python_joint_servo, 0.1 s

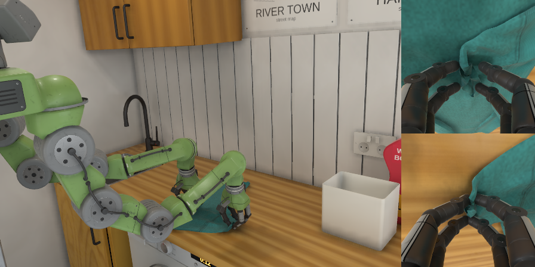R joints 12 18 24 71 146 129 33, 610 -255 927, 20 17 -96, -7 99 16, 0, tips 19 -1 147, 18 15 146, -18 5 148, -18 -5 148. L joints -31 24 49 25 23 -113 -18, 603 -43 940, 21 17 -96, -11 98 15, 24, tips 18 20 146, 18 -20 146, -18 -20 147, -18 20 147. Torso joints 759. Base. Camera -259 -978 1567, 68 68 -27, 69 -72 -8
right.servo_j([0.204, 0.310, 0.424, 1.242, 2.540, 2.256, 0.570])
right.gripper.move(0.000)
right.move_thumb(0.019, -0.001, 0.147)
right.move_index(0.018, 0.015, 0.146)
right.move_middle(-0.018, 0.005, 0.148)
right.move_ring(-0.018, -0.005, 0.148)
left.servo_j([-0.542, 0.414, 0.858, 0.440, 0.394, -1.976, -0.314])
left.gripper.move(0.024)
left.move_thumb(0.018, 0.020, 0.146)
left.move_index(0.018, -0.020, 0.146)
left.move_middle(-0.018, -0.020, 0.147)
left.move_ring(-0.018, 0.020, 0.147)
torso.move(0.759)
base.move(0.000, 0.000, 0.000)

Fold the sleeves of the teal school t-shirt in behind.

right.move_thumb(0.019, 0.012, 0.140)
right.move_index(0.018, -0.004, 0.139)
right.move_middle(-0.018, -0.015, 0.137)
right.move_ring(-0.018, 0.015, 0.137)
left.servo_j([-0.544, 0.418, 0.859, 0.437, 0.396, -1.980, -0.311])
left.gripper.move(0.025)
left.move_thumb(0.018, 0.022, 0.146)
left.move_index(0.018, -0.021, 0.146)
left.move_middle(-0.018, -0.021, 0.147)
left.move_ring(-0.018, 0.021, 0.147)
